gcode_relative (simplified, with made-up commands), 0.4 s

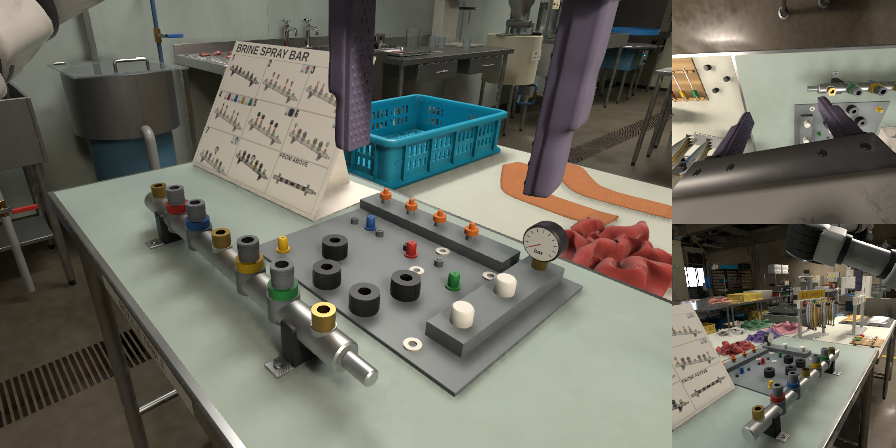R 457 -240 290, 0 0 -100, -1 100 0, 90. Base. Camera 262 -335 351, 70 56 -45, 63 -78 1

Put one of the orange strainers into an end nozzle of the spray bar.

G91 G1 X78.0 Y24.3 Z-38.9 A0.0 B0.4 C1.3 S35.7
M100 (base) 0.3 -0.2 0.0
